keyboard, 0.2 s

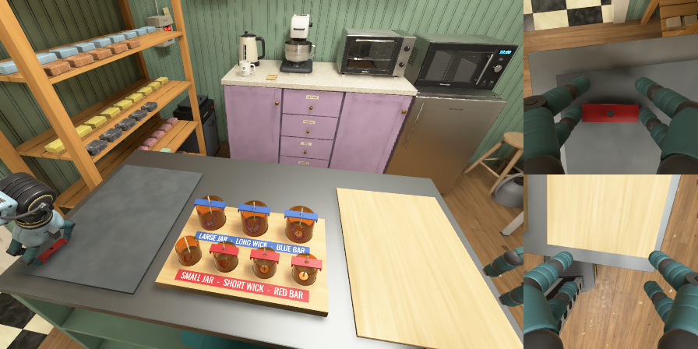R 371 314 161, 0 98 20, 100 0 0, 76, tips 19 -46 131, 19 46 131, -19 46 131, -19 -47 131. L -544 514 362, -42 90 12, 29 0 96, 44, tips 19 32 131, 19 -28 130, -19 -39 131, -19 39 131. Base. Camera 547, 0 62 78, 100 0 0

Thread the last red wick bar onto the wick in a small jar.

L> d25 r11 s1 e6 z13 ring 0 -1 1
